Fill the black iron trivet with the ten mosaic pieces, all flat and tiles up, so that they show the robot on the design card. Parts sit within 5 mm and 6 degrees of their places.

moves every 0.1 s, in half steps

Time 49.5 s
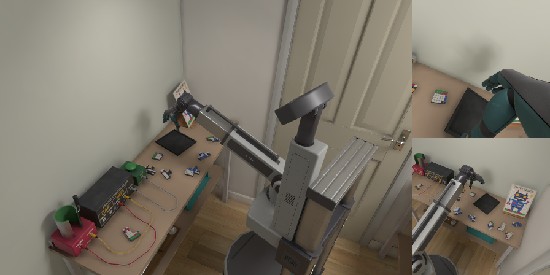C538 R455748598500600500428500569093t515490622i521603619m504605623r487605619l472601598e497708569

R501500502
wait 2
Re500498500
R501502502
Re503500501
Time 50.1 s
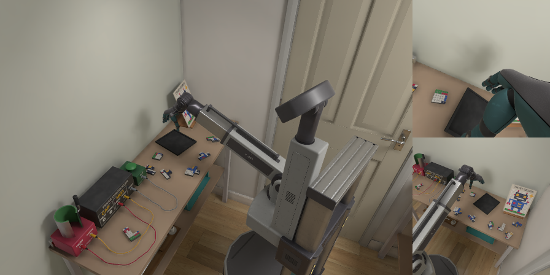C538 R455748598500600500428500569093t515490622i521603619m504605623r487605619l472601598e497707569

Re500500500
Re502494499
Re500496500
Re503498501
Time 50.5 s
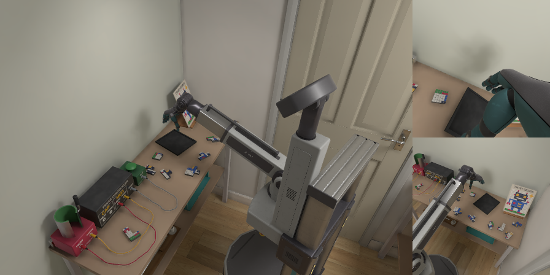C538 R455748598500600500428500569093t515490622i521603619m504605623r487605619l472601598e497707569

Re500496500
R499502503e500496500
Re501494502
Re502494499
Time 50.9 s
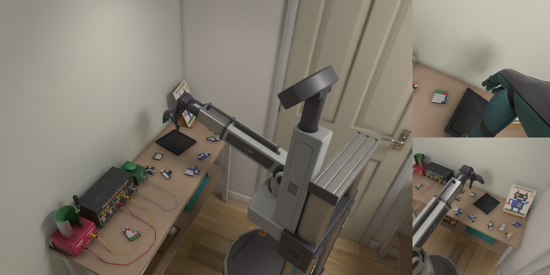C538 R454748598500600500428500569093t515490622i521603619m504605623r487605619l472601598e497706568

Re502494499
Re502494499
Re502494499
Re502494499
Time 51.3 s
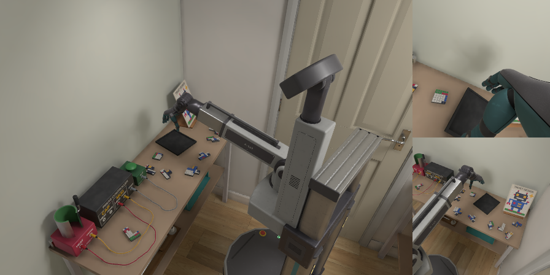C538 R454748598500600500428500569093t515490622i521603619m504605623r487605619l472601598e498704568

Re502494499
Re502494499
Re502494499
R502498504e502492499
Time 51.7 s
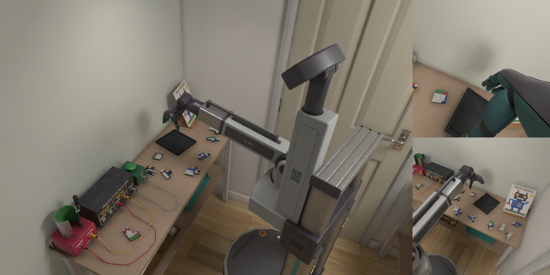C538 R455749598500600500428500569093t515490622i521603619m504605623r487605619l472601598e498703568

Re502492499
Re502492499
Re502494499
Re500496500
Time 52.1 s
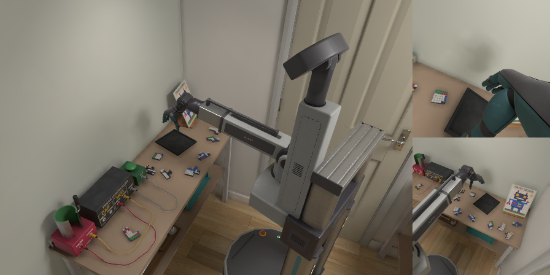C538 R455748598500600500428500569093t515490622i521603619m504605623r487605619l472601598e498702568

hold
hold
R501498502
hold
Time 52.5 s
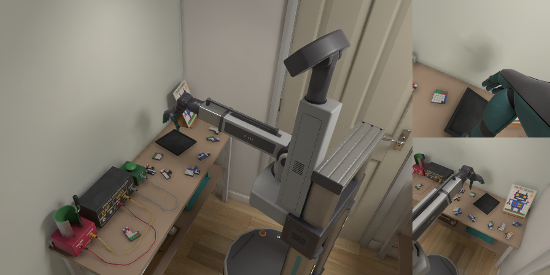C538 R455749598500600500428500569093t515490622i521603619m504605623r487605619l472601598e498701568

hold
hold
B503498500
B513493500
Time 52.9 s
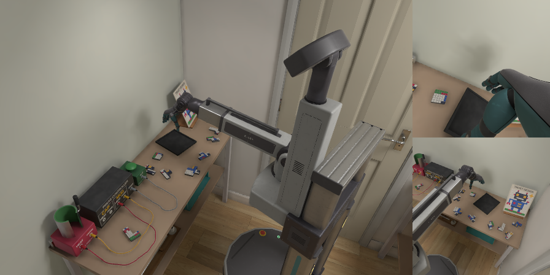C538 R455748598500600500428500569093t515490622i521603619m504605623r487605619l472601598e498701568

B526487500
B535483500
B533483499
B521489499
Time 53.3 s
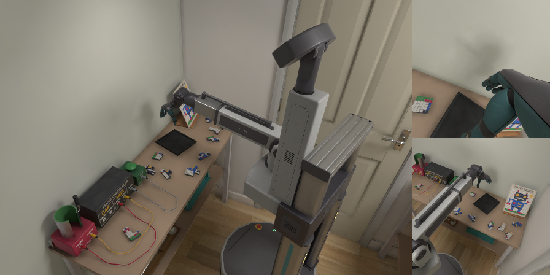C538 R449749613500600500428500569093t515490622i521603619m504605623r487605619l472601598e493701582

hold
hold
hold
hold
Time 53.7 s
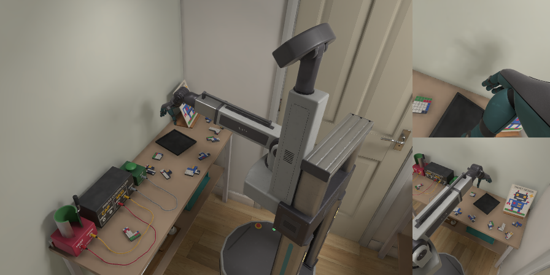C538 R450748613500600500428500569093t515490622i521603619m504605623r487605619l472601598e493701584

hold
hold
Ri498500500m500487501r500495501l500499500
Ri496500500m500463495r500474502l501486506
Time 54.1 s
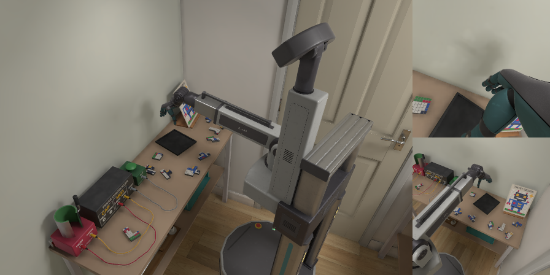C538 R449748614500600500428500569093t515490622i520603619m504599624r487603620l472601599e493701584

Ri495500500m501441477r501442488l504458504
Rm502447466r503435465l508439486
Rm502466469r504453461l509446469
Ri499500500m501487482r503480468l507470469
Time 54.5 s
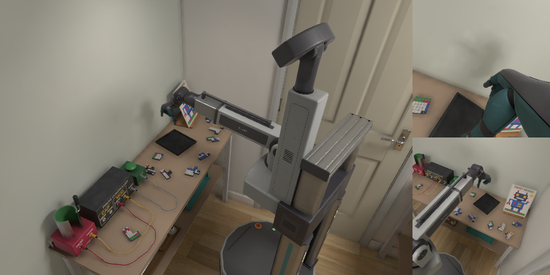C538 R449748614500600500428500569067t515490622i516603619m505541594r490537594l478542591e493701584

Rm501496493r501495489
R501500502m500499497r500499497
R500504500500496500500t500503500i500497501r500499496l501499497
R497512497500486500500t500507500i500494502
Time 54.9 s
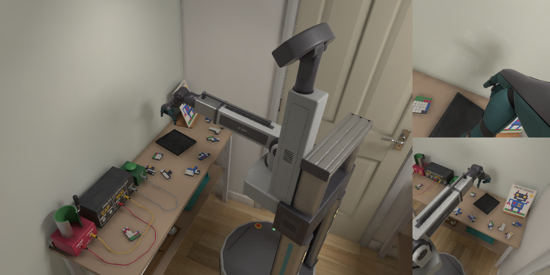C538 R449749613500600500426500567063t515492622i516602619m506537587r491532580l481533572e493701584

R491522493500472500500t500510500i499491502
R486532488500458500500t500511500i499490503
R485540485498448501500t500506500i500497501l501500500
R484544483498442501500t500509501i500493502m500499498r500500498l501500499
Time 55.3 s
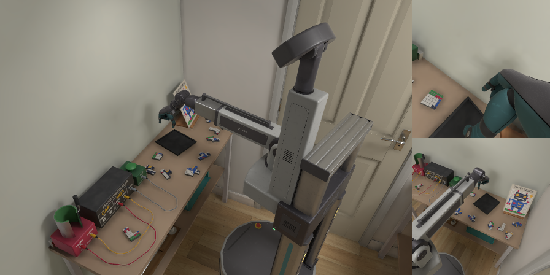C538 R447755611500600500411500545048t515502622i515593621m506537587r491531579l482532571e493707587

R481548482498438501500t500499500i500501500m500499500r500500499l501500500
R481548482498436501500t500502500i500498501
R481550482498436501500t500501500i500496501m500500501
R480548480500438500500t501518499i501479501m500499497r500499497l501500498
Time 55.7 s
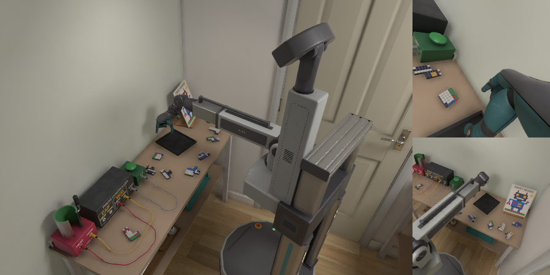C538 R442767606500600500400500495042t515505622i515589622m506536587r491531578l482532570e490715595

R479548481500438500500t500500499i500498500m500501500r500500499l500501500
R480548480497436499500t500499499
R481550482497436499500t499493500m500501502r500500501
R481550482498436501500
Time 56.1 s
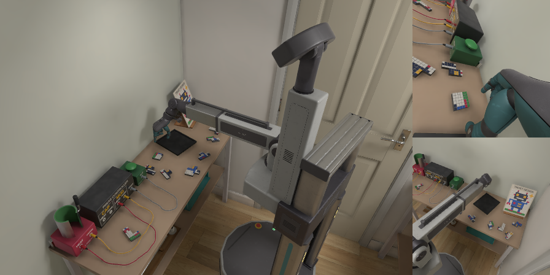C538 R438777601500600501413501451040t515507622i515588622m506536587r491531578l481533570e481724602

R480548480498436501500l501500501
R480548480497438499500
R481548482499440498500
R481550482500442500500
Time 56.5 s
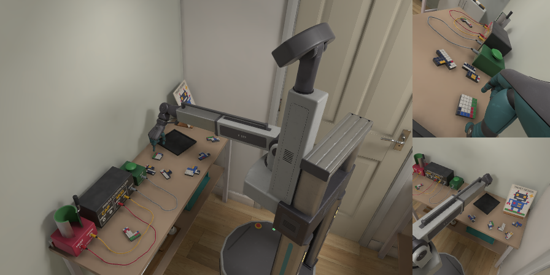C538 R433788597500600500444500417041t515506622i515589622m506536587r491531579l482532570e468733607

R485548485500448500500
R489544490499462498500
R493534494499476498500
R497516499
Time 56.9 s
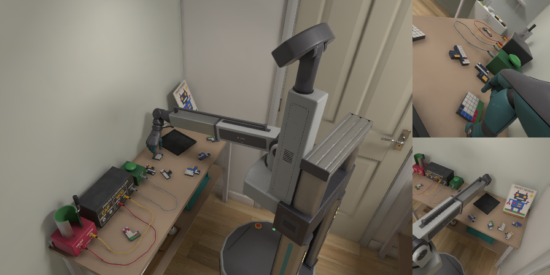C538 R431796594501600500467500406041t515506622i515589622m506536587r491531579l482532570e457742608

hold
hold
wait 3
R502498504
hold
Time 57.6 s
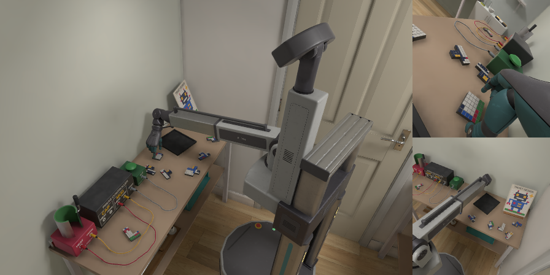C538 R431796594501600500467500406041t515506622i515589622m506536587r491531579l482532570e457742608

hold
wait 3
R500504500
R501508497498500501500
R501510497
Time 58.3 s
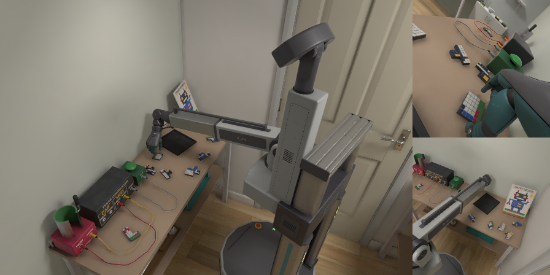C538 R431797594501600500467500406041t515506622i515589622m506536587r491531579l482532570e457743608

R501510497
R499510498
R499510498499498503500
R500510500
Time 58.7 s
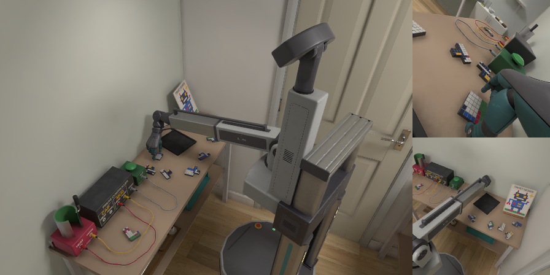C538 R431800593500600499467499405041t515506622i515589622m506536587r491531579l482532570e457745608

R501510502500500500500
R502510504
R501508502
R501506502
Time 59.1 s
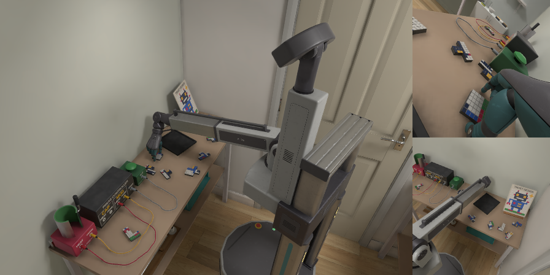C538 R431802593500600499467499406041t515506622i515589622m506536587r491531579l482532570e457747608

R501504502
R501504502
hold
R501504502
R501506502
R501500502
hold
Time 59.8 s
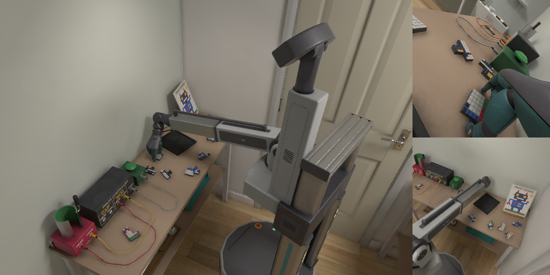C538 R431802593500600500467500406041t515506622i515589622m506536587r491531579l482532570e457747607

hold
hold
hold
hold
hold
Rt501500500
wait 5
R503498501t500502500i499489501
R503496501t500506500i500487501
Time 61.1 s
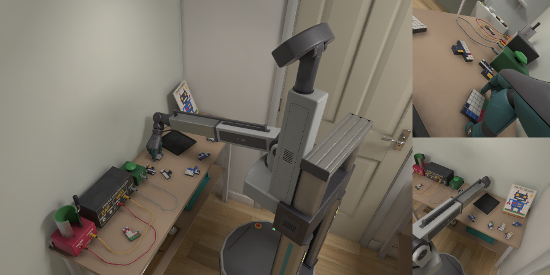C538 R431802593500600499467499406038t515507622i515584623m506536587r491531579l482532570e457747607

Rt500509500
Rt500509500i500494500
Rt500507500i500495500
Rt500497500r500500499
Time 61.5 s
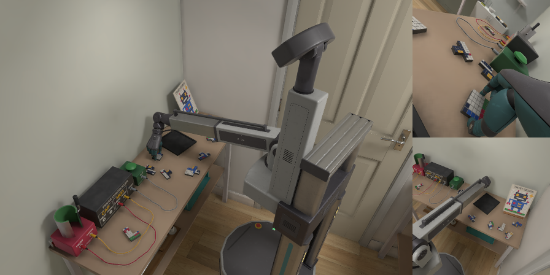C538 R431802593500600499467499406028t515514622i515577623m506536587r491531579l482532570e457747608

Rt500504499i501486499m500499497r500499497l501499498
R501496502t501514498i502479497m500498496r500499496l501499496
R501486502t501519497i502480497m500498496r500499496l502499496
R501472502500502500500t502524495i503476495m500498496r500499496l502499496
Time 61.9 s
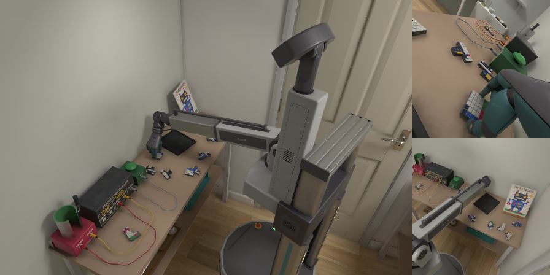C538 R431801593500600499467499406027t515512622i515573623m506535584r491530576l482531567e457746607

R504460505500510500500t502525494m500498496r500499496l502500496
R510456509500522500500m501499496r500499496l501499496
R520466515500538500500t502522495i503475495m501499496r500499496l501499496
R526478519500550500500m500499496r500499496l500499496
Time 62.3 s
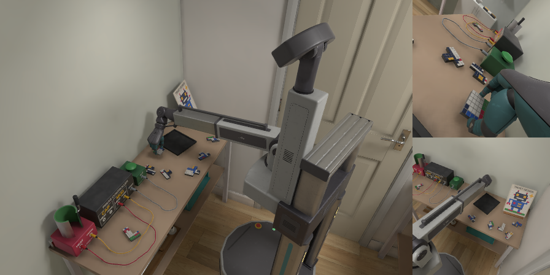C538 R434792595500600500448500415025t515514622i515574623m507533578r492529571l484530561e463739607

R528488520501558502500m500499496r500499496
R530496524501562502500t501522495m500499496r500499496
R532500523500564500500m500499496r500499496l500501498
R530500524500564500500
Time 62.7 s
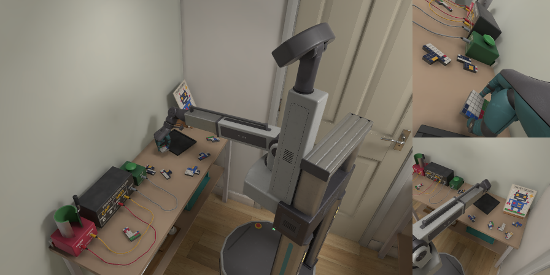C538 R440791600500600499415500447024t515514622i515574623m507532574r492528567l483530558e479738604

R530500524501564502500t501521495i502476495m500500497r500500497
R530500524501564502500
R532500523502566499500
R532500523502566499500m500501498r500501498l501500500
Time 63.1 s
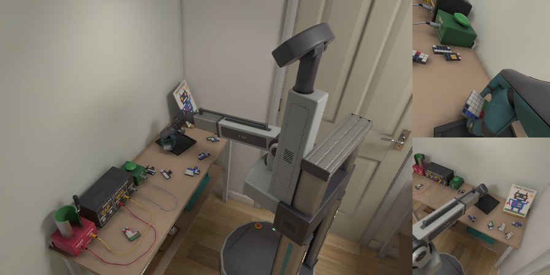C538 R446791604500600500401499487024t515514622i514574623m507532571r492528566l483531557e493737597

R529500522502564499500
R529500522500564500500
R530500524502566499500
R530502524502564499500r500500497
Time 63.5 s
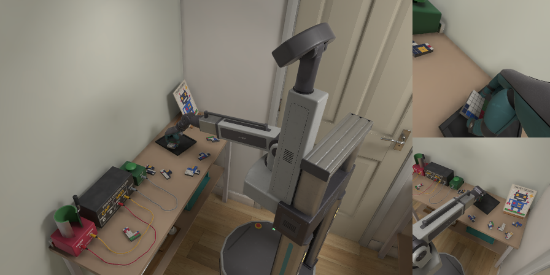C538 R453791610499600500408499540024t515514622i514574623m507533570r492528565l484531557e500737589

R530500524502564499500
R529500522502564499500
R529500522501566497500
R530502524501566497500
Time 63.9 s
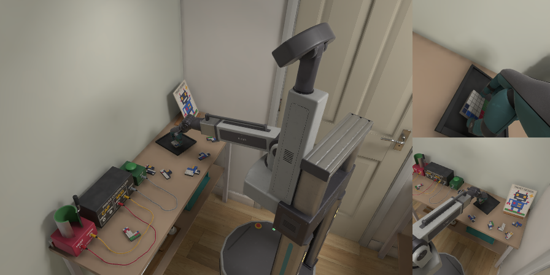C538 R459791613499600500432500574024t515514622i514574623m507533570r492528564l484531556e501737582

R529500527501566497500t500520495i504476495l500500501
R529500527501566497500
R528500525501566497500
R530500524501566497500t500521495i503475495
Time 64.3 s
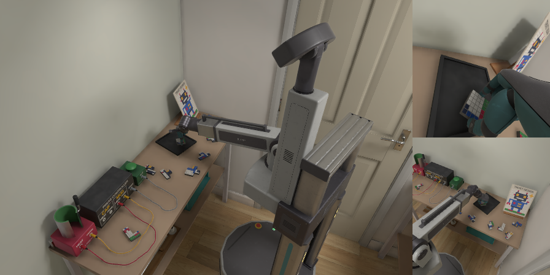C538 R465791618499600500474500597024t515514622i515574623m507533570r492528564l483531556e497737580

R530500524501566497500
R530500524501566497500
R530502524499566498500
R530502524499564498500
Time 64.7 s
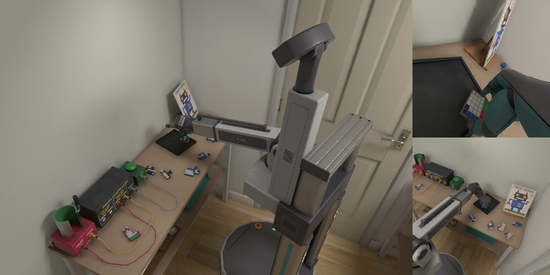C538 R472791624499600500528500596024t514514622i515574623m507533570r492528564l483531556e490737582

R530504524498562496500t502522495i503474495
R527506523498560496500
R521512519499546498500
R514516513499532498500t502521495i504475495
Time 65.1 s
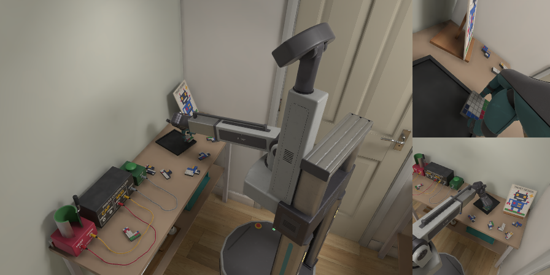C538 R477793628499600500561500579024t514514622i514574623m507533570r492528564l483531556e485738589

R508512508499516498500t502519496i504477496
R502504504499506498500t501517496i503479496
Rt501516497i502480497
hold
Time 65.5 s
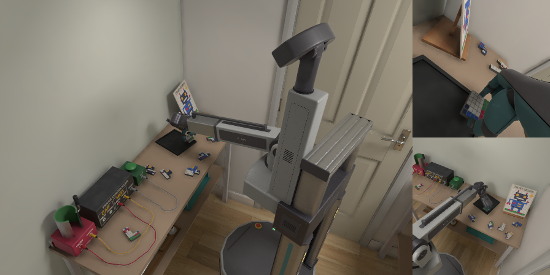C538 R478794628500600500566500576025t514514622i515574623m507533570r492528564l483531556e483740591

R501500502t501519496i502478496
R502506504500502500500t501518496i502478496
R502512506500504500500t501516497i502480497
R502514504t501514497i502482497
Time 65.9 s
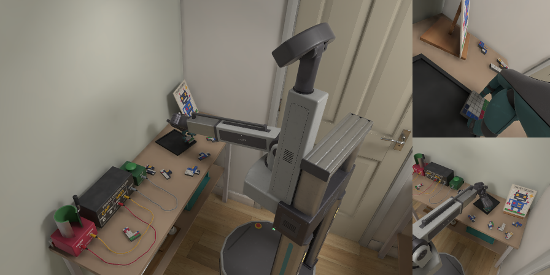C538 R478796628500600500567500574025t514514622i515574623m507533570r492528564l483531556e483741592

R501514502t501515497
R501512502
R501510502t501516497i503480497
R503506503t502521495i504476495
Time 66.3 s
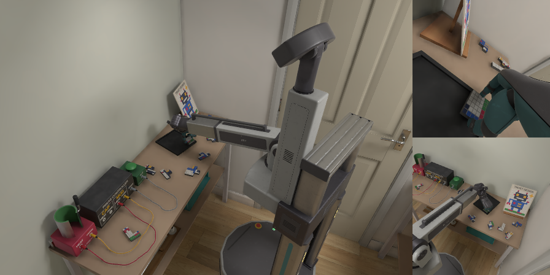C538 R478798628500600500567500574025t514514622i515574623m507533570r492528564l483531556e483743592

Rt502522495i504475495
R503500503i503474495
hold
hold
hold
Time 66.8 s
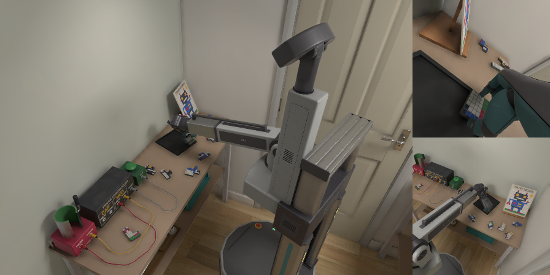C538 R479798629500600500567500574025t515514622i516574623m507533570r492528564l483531556e483743592

Rt501516497i501482497r500500499
Rt500505499i500494499l500500501
Rt500499500i500501500r499500500l500500499
Rr499500500l501500500
Rt500499500r500500499l501500500
Rt500499500i501500500r501500500
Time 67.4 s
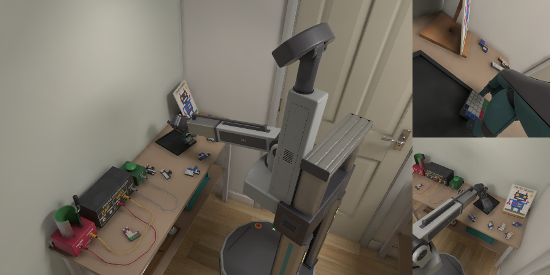C538 R479798629500600500567500574027t515512623i516576623m507533570r492528564l483531556e483743592

Rt500497500i500502500
Rt500494499i500508499m500500505r500500503l500500505
Rt500492499i499512499m500501510r499501506
Rt500496499i499509499m499501511r499500506l499501510
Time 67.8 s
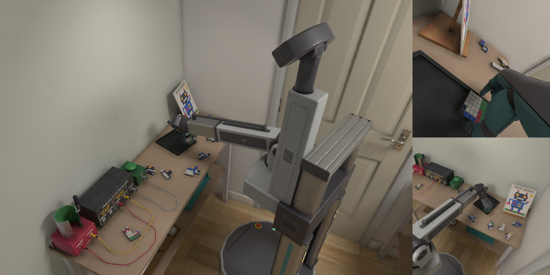C538 R479798629500600500567500574037t515506622i516582623m507533574r493528567l483531559e483743592

Rt501500500i499504500m499502510r499502509l500500506
Rt501503500m499503507l500500506
R500498500t500503500i500499500m500502505l500500505
R500484500t500503500r500501503l500502505
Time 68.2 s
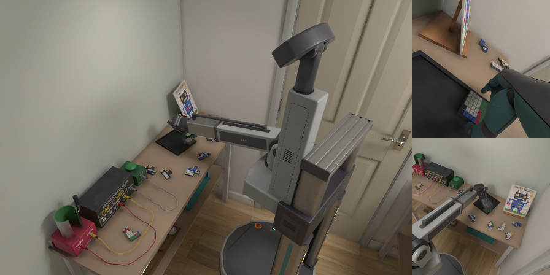C538 R479798628500600500567500574040t515506622i515587623m506535585r492530576l483531567e483743592

R503472503m500501502r500501502
R514472513500498500500t500502500l500501502
R531480526500494500500l500501502
R551488541500490500500l500500501
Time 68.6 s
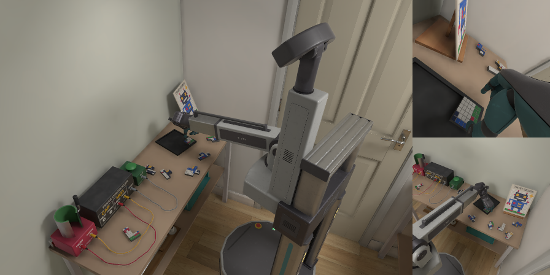C538 R482793631500600500565500576037t515509622i515586622m506536587r492531578l482532570e487739593

R568492556500486500500
R578496564500484500500
R584500568500482500500
R587502569501482497500
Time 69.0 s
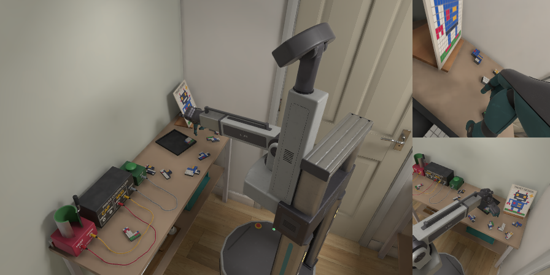C538 R498792643500600499556501583037t515509622i515586622m506536587r492531578l482532570e503737602

R587502569501482497500
R581504567502482499500
R577510562500484500500
R561518550500488500500
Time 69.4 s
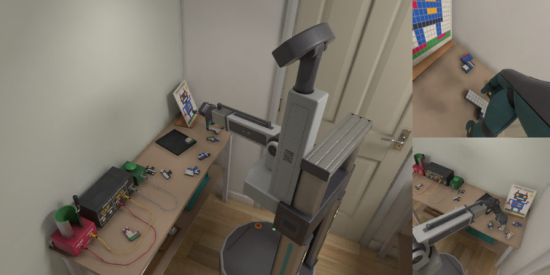C538 R516793657500600499545501589037t515509622i515586622m506536587r492531578l482532570e521738612

R541524535502492499500
R519518518502496499500
R505508507
hold
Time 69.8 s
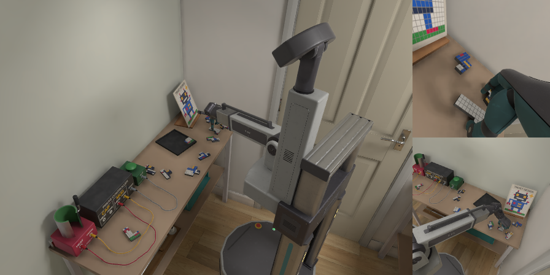C538 R521796662501600500542500591037t515509622i515586622m506536587r492531578l482532570e526741615

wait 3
R498502501
hold
hold
R498500501
hold
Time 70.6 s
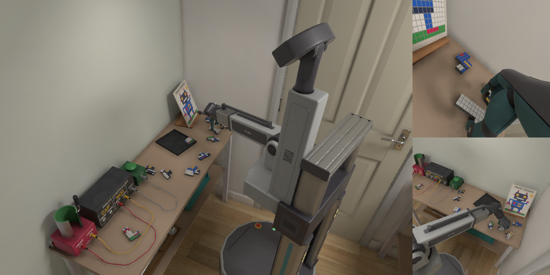C538 R521797662501600500542500591037t515509622i515586622m506536587r492531578l482532570e526741615

Ri500493500
R501504502t500504500i500490500
R501508502t500507500i500490500
R503508501t500510500i500493500
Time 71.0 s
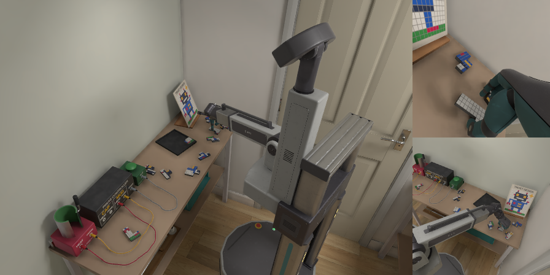C538 R521798662501600500542500591028t515514622i515577622m506536587r492531578l482532570e526742615

R502510499t500508500i500495500
R500516500t500506500
R499520503t500496500i500499500
R501518502t501502499i501492499m500499498r500499497l500500499
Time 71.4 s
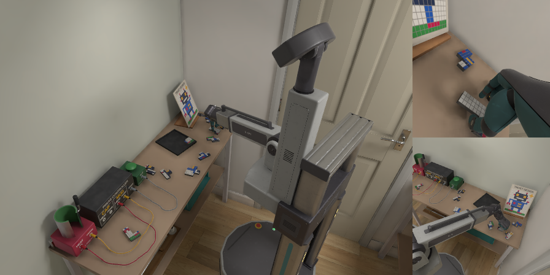C538 R521801662501600500542500591021t515518622i515573623m506536587r492531578l482532570e526744615

R501512502t500497500i500500501m500500501r500500499l500500501
Rt500502500m500500501
Rt500503501r500500501
R500500500t500508499i500495499m500500499r500500499l501500500
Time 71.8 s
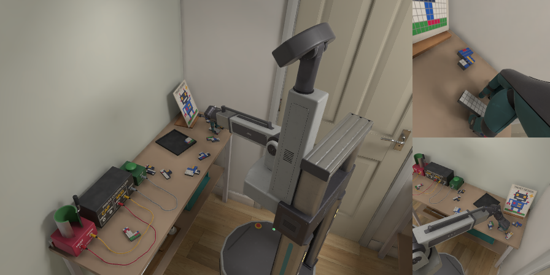C538 R521802662501600500542500591020t515519622i515573623m506536587r492531578l482532570e526746615

Rt500503500i499500500m500500499r499500500l500501500
Ri500495499
Rt500502501i500494500
R499498503t500506500i501494499m500500501
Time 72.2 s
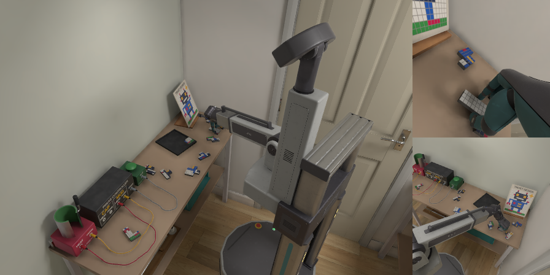C538 R521802661501600500542500591014t515523622i515568623m506536586r491531578l481533570e526746615

Rt500510500i501494499
Rt500510500i500498500
R500500500t500502499i500497499
Rt501508497i501488498m500499497r501499497l501499498
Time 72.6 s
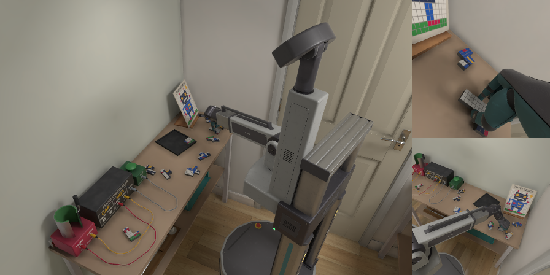C538 R521801662501600500542500591007t515529623i515566623m506536587r491531578l481533570e526745615

Rt502515493i503478494m500498496r501499496l502499496
R499498503t502519493i503478494m500498496
R501486502t502522492i503478493m500498496r500499496l502500496
R498474501500498500500m500498496r500499496l502500496
